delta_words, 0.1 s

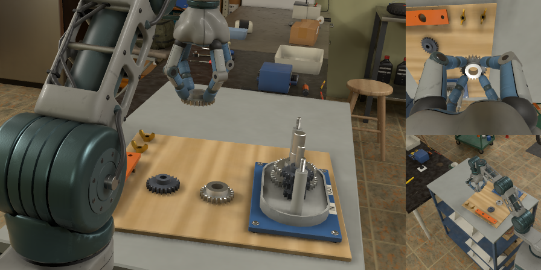R 7 291 916, 0 100 0, 82 0 57, 46, tips 0 -33 156, 32 0 156, 0 32 156, -32 0 156. Base. Camera 436, 2 39 92, 100 -5 0

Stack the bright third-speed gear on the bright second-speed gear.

R right 40 up 19 near 34 cw 1 close 15t500515494i474500489m500475488r525500489 B500500500
